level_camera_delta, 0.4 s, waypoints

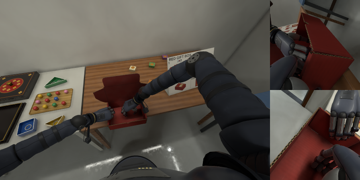R -33 687 329, 6 100 -3, -98 5 -19, 40, tips 15 19 124, 21 74 125, 4 75 125, -13 75 122, -27 77 109. L -177 666 312, -2 83 55, -98 10 -18, 4, tips 15 -39 123, 20 -57 124, 3 -58 124, -12 -60 121, -27 -61 109. Base. Head -9 52. Camera 1486, 0 78 62, 100 0 0

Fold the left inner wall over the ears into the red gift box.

R503510499499500497507t500500500i500501500m500512504l500500500 L499522501500499499496t504479491i500510496m501506498r500504499l501503499 B500500500 E501500
